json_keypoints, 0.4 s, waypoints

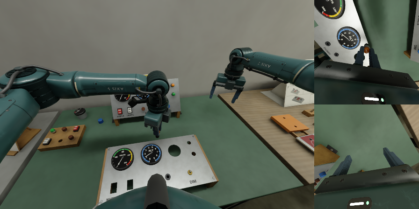R 591 -335 166, -1 0 -100, -39 -92 0, 94. L 401 -2 148, 0 -1 -100, 92 -38 0, 16. Base. Head 0 40. Camera 114 0 523, 77 0 -64, 0 -100 0
{"right": {"points": [592.5, -334.6, 285.7, 613.5, -282.1, 165.5, 569.1, -387.2, 166.0]}, "left": {"points": [401.9, -1.4, 268.4, 417.9, -8.8, 148.3, 384.9, 4.8, 148.4]}, "base": [0.0, 0.0, 0.000], "head": [-0.002, 0.698]}

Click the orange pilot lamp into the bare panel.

{"right": {"points": [592.6, -334.8, 285.6, 613.5, -282.2, 165.4, 569.1, -387.3, 165.8]}, "left": {"points": [393.5, -115.2, 258.6, 402.8, -120.3, 138.6, 384.1, -112.5, 138.6]}, "base": [0.1, 0.1, 0.000]}
